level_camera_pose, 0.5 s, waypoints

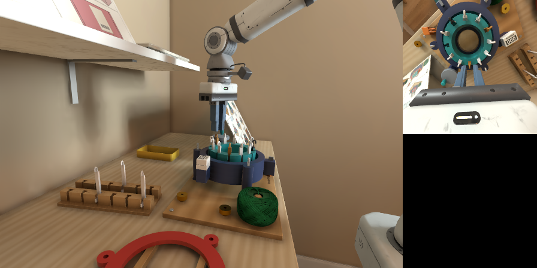R 50 111 601, 1 100 -1, -71 0 -71, 16. Base. Camera 1060, 1 22 98, 100 -3 0
R513528400501600499429500429016 B500500500

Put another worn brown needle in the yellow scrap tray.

R513537400
